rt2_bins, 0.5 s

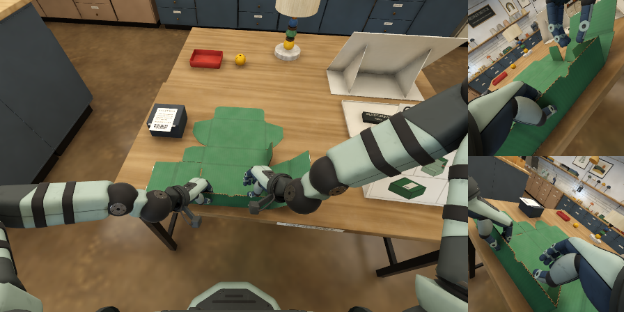R 408 -39 115, 2 34 -94, 97 21 10, 18, tips 13 25 104, 17 55 105, 4 57 105, -10 57 102. L 410 76 45, 1 -32 -95, -93 34 -12, 0, tips 18 -37 102, 16 -46 104, 3 -42 104, -9 -39 101. Base. Head 0 54. Camera 124 3 663, 58 0 -81, 0 -100 0

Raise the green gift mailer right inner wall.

0 127 128 118 130 129 124 185 128 128 128 128 128 128 128 128 128 128 128 128 128 128 128 128 128 128 255 128 128 128 128 128 128 128 128 128 128 128 128 128 128 128 128 128
